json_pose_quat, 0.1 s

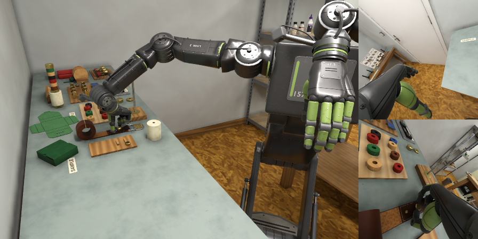R 119 -713 869, -1 0 -100, -100 2 1, 12, tips 18 28 106, 22 65 108, 7 44 66, -10 42 58, -22 41 53. L 422 -66 1149, 0 0 -100, -100 0 0, 96, tips 15 12 123, 21 -106 124, 4 -106 125, -13 -107 122, -28 -104 102. Base. Camera 941 -175 1400, -85 -28 -45, -32 95 1
{"right": {"position": [0.119, -0.713, 0.869], "rotation": [0.005, 0.699, -0.715, -0.005], "gripper": 0.012, "thumb": [0.018, 0.028, 0.106], "index": [0.022, 0.065, 0.108], "middle": [0.007, 0.044, 0.066], "ring": [-0.010, 0.042, 0.058], "little": [-0.022, 0.041, 0.053]}, "left": {"position": [0.422, -0.066, 1.149], "rotation": [0.000, 0.707, -0.707, -0.002], "gripper": 0.096, "thumb": [0.015, 0.012, 0.123], "index": [0.021, -0.106, 0.124], "middle": [0.004, -0.106, 0.125], "ring": [-0.013, -0.107, 0.122], "little": [-0.028, -0.104, 0.102]}, "base": [0.000, 0.000, 0.000]}

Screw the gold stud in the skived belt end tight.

{"right": {"position": [0.118, -0.714, 0.869], "rotation": [0.001, 0.852, -0.524, -0.003], "index": [0.020, 0.066, 0.108], "middle": [0.007, 0.044, 0.071], "ring": [-0.010, 0.041, 0.063], "little": [-0.022, 0.040, 0.056]}, "left": {"position": [0.421, -0.065, 1.149], "rotation": [0.000, 0.708, -0.707, -0.001]}}
